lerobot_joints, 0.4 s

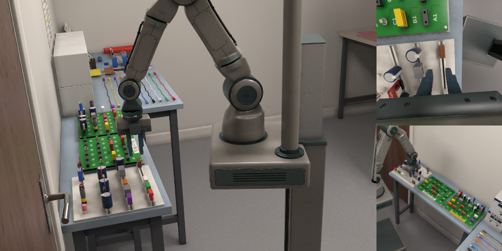R joints -13 22 -3 132 2 26 79, 423 64 92, 1 0 -100, -95 -32 -1, 25. Torso joints 574. Base. Camera 104 1454 725, 9 -93 -36, -100 -7 -6
{"j1.pos": -12.6, "j2.pos": 22.0, "j3.pos": -2.9, "j4.pos": 131.8, "j5.pos": 2.1, "j6.pos": 25.7, "j7.pos": 79.3, "grip.pos": 23, "t1.pos": 574.4, "forward.pos": 0.0, "left.pos": 0.0, "turn_left.pos": 0.0}

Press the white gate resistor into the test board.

{"j1.pos": -27.0, "j2.pos": 22.6, "j3.pos": -2.9, "j4.pos": 133.8, "j5.pos": 2.6, "j6.pos": 23.1, "j7.pos": 93.1, "grip.pos": 23, "t1.pos": 574.3, "forward.pos": -0.1, "left.pos": 0.0, "turn_left.pos": 0.0}
